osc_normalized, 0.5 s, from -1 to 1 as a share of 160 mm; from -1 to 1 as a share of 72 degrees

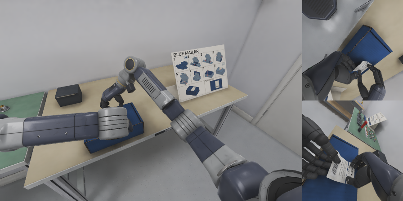R 582 35 955, 1 1 -100, 5 100 1, 36, tips 16 21 124, 21 72 126, 4 72 125, -12 73 122, -27 75 109. L 506 20 983, 98 -3 -21, 21 1 98, 8, tips 16 -36 123, 21 -60 124, 4 -57 120, -13 -66 122, -28 -68 109. Base. Camera 115 -22 1363, 76 -20 -62, -26 -97 0

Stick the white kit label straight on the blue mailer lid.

[-0.003, -0.001, 0.000, 0.000, 0.000, 0.000, 0.21, -0.006, 0.004, 0.000, 0.000, 0.000, 0.000, 0.003, 0.006, 0.000, 0.000, 0.000, 0.000, 0.000, 0.000, 0.000, -0.170, -0.029, 0.018, 0.000, 0.000, 0.000, 0.82, 0.000, 0.000, 0.000, 0.001, 0.007, -0.006, -0.001, 0.001, 0.001, 0.000, 0.000, 0.000, 0.000, 0.000, 0.000, 0.000, 0.000, 0.000]
